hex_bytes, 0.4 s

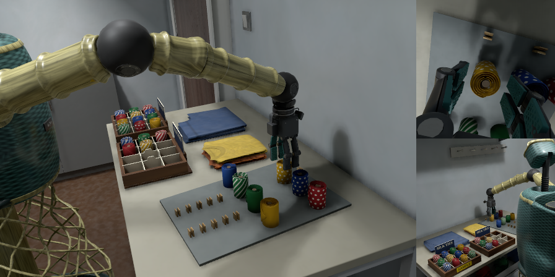R 187 540 1003, 0 100 -1, 38 -1 -93, 62. Base. Camera 630, -4 41 91, 100 9 0

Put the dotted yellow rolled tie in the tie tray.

80480485580080080099C800800800
